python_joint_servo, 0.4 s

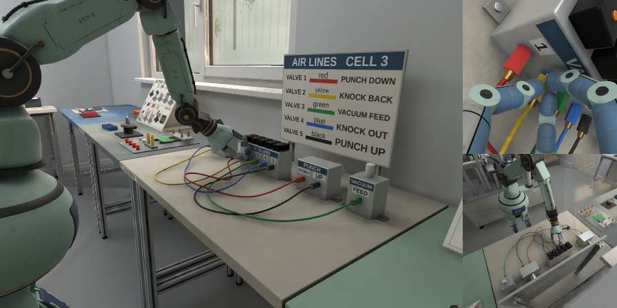R joints -18 46 106 50 -35 33, 611 103 51, 73 -20 -66, 14 -90 42, 8, tips 0 -4 144, 13 7 147, -7 14 148. Torso joints 274. Base. Camera -2 -705 349, 55 79 -28, 82 -57 0
arm.servo_j([-0.315, 0.811, 1.847, 0.869, -0.612, 0.578])
arm.gripper.move(0.008)
arm.move_thumb(0.000, -0.004, 0.144)
arm.move_index(0.013, 0.007, 0.147)
arm.move_middle(-0.007, 0.014, 0.148)
torso.move(0.274)
base.move(0.000, 0.000, 0.000)

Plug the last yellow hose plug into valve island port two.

arm.servo_j([-0.313, 0.814, 1.840, 0.865, -0.612, 0.578])
arm.gripper.move(0.025)
arm.move_thumb(0.000, -0.021, 0.145)
arm.move_middle(-0.017, 0.019, 0.148)
